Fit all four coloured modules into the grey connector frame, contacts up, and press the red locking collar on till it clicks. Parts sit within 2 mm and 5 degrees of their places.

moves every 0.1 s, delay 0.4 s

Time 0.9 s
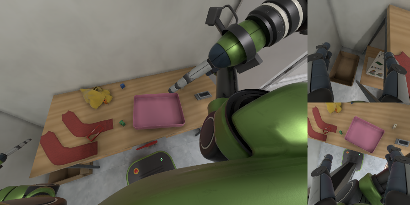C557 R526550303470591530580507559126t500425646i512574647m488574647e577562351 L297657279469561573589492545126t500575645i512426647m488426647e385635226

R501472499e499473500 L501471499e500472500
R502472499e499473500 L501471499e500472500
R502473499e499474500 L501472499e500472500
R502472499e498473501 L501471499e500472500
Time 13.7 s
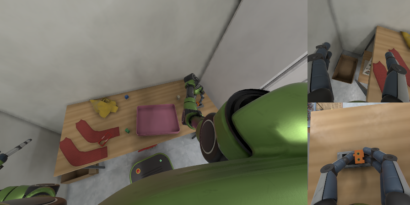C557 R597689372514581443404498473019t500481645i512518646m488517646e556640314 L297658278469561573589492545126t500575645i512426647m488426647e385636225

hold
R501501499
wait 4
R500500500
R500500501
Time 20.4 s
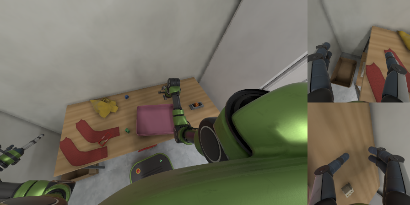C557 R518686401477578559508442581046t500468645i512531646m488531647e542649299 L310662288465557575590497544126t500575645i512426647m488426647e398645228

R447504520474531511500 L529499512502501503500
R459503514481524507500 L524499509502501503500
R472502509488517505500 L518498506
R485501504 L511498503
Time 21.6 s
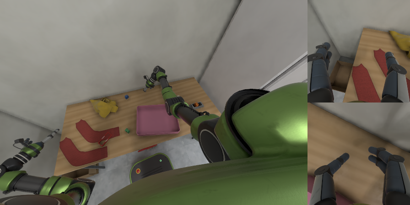C557 R486689413476594525569498573046t500468645i512531646m488531647e531628328 L326662295462551577590502544126t500575645i512426647m488426647e415652228

hold
hold
R501499500
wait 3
B500503500
B501512500
B502525500
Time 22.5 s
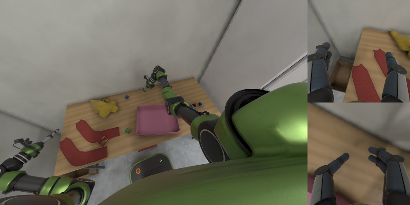C557 R486688413476594525568498573046t500468645i512531646m488531647e531628328 L326661295462551577590502544126t500575645i512426647m488426647e415652228

B504539500
B505550500
B505557500
B505561500
B506562500
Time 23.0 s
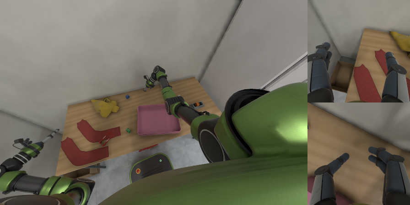C557 R485689413476594525568498573046t500468645i512531646m488531647e528628327 L325661295461551577590503544126t500575645i512426647m488426647e412652227

L503498499 B506559500
B505552500
B503543500
B502532500
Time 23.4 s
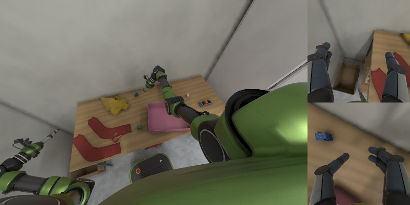C557 R486688413477594525568498573046t500468645i512531646m488531647e531628328 L326662295462551577590502544126t500575645i512426647m488426647e415652228

B502518500
hold
hold
hold
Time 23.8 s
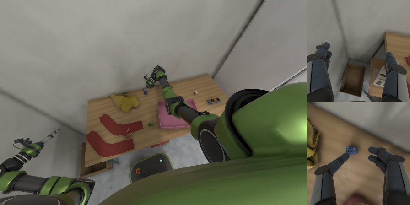C557 R487688413477594525568498573046t500468645i512531646m488531647e531628328 L327662295462551577590502544126t500575645i512426647m488426647e415652228

hold
hold
hold
hold
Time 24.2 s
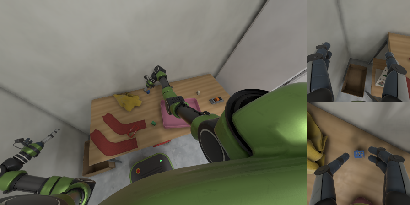C557 R486689413476594525569498573046t500468645i512531646m488531647e531628328 L327661295462551577590502543126t500575645i512426647m488426647e415652228

hold
hold
R502504498
R503509497
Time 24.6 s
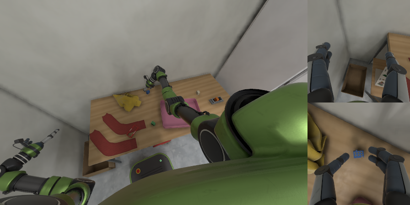C557 R486688413477594525568498573046t500468645i512531646m488531647e531628328 L326662295462551577590502544126t500575645i512426647m488426647e415652228

R503516497
R502520498
R502518499
R501513499
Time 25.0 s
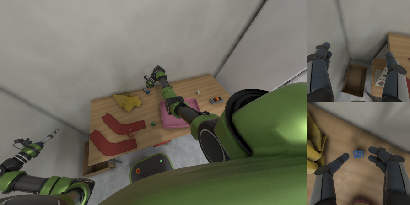C557 R486689413476594525568498573046t500468645i512531646m488531647e530628328 L326661295461551577590502544126t500575645i512426647m488426647e414652228

hold
hold
hold
hold
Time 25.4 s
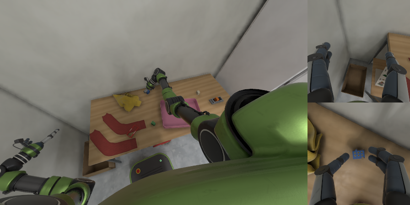C557 R486695413476594525568498573046t500468645i512531646m488531647e531628328 L326662295462551577590502544126t500575645i512426647m488426647e415652228

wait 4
R500499498t500508500i500492500m500492500
Rt500512500i500488500m500488500
Rt500512500i500488500m500488500
R501499499t500512500i500488500m500488500
Rt500502499i500499499m500499499
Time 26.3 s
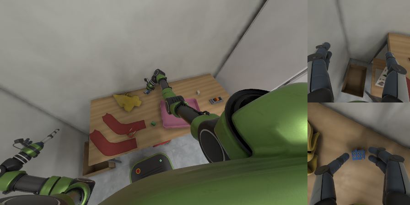C557 R486696413476594525568498573046t500468645i512531646m488531647e531627329 L326662295462551577590502544126t500575645i512426647m488426647e415652228

Rt500506497i500496498m500496498
Rt500511494i500492496m500492496
Rt500512495
Rt500512496i500490497m500489497
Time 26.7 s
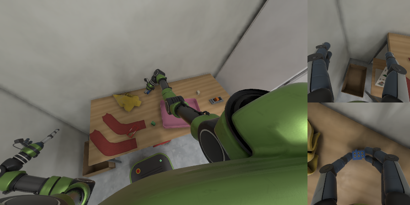C557 R486696413476594525568498573026t500478647i512521648m488521648e531628328 L326662295462551577590502544126t500575645i512426647m488426647e415652228

hold
hold
R502495499501501500500
R505490498501502500500
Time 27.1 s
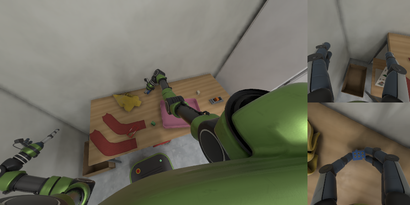C557 R486696413476594525568498573025t500479644i512521646m488521646e531628328 L326662295462551577590502544126t500575645i512426647m488426647e415652228

R517485496503507502500
R532482493506512504500
R552483490510520506500
R568485486513526508500
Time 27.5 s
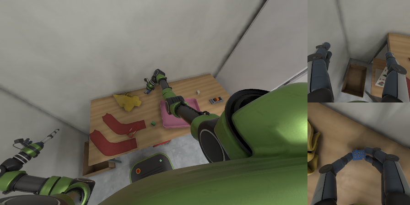C557 R486696413477594525569498573025t500479644i512521646m488521647e531629327 L326662295462551577590502544126t500575645i512426647m488426647e415652228

R579488483516530510500
R584490482518532510500
R586491482518533510500
R586492482518533509500
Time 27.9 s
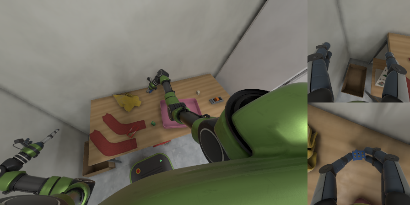C557 R497690411477591535578496562025t500479644i512521646m488521647e539641314 L326662295462551577590502544126t500575645i512426647m488426647e415652228

R586493483517533508500
R586494483515533506500
R587494484512533505500
R586495484508532504500
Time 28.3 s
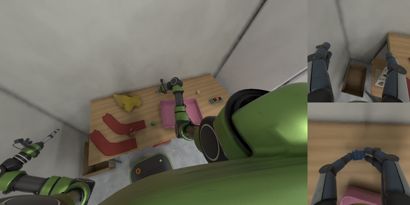C557 R523687406484580558595497531025t500479644i512521646m488521647e547652291 L326661295462551577590502544126t500575645i512426647m488426647e414652228

R586495485504532504500
R586496485501532504500
R587496486497533505500
R587496486493533506500
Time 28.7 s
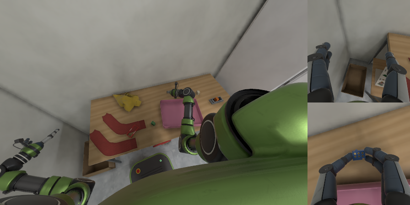C557 R550685401502569572600502495025t500479644i512521646m488521647e548655275 L326662296462551577590502544126t500575645i512426647m488426647e414652228

R587496487490534507500
R587497487487534508500
R587498487485535510500
R587498488483535511500
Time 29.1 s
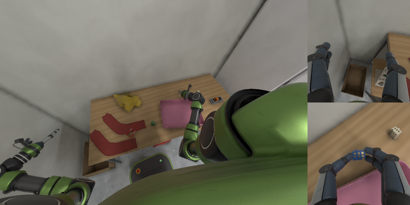C557 R578684396523570568592507461025t500479644i512521646m488521647e549656273 L326662296462551577590502544126t500575645i512426647m488426647e414652229

R585498488483535512500
R582498489483534512500
R574499489485531511500
R564500491488526509500
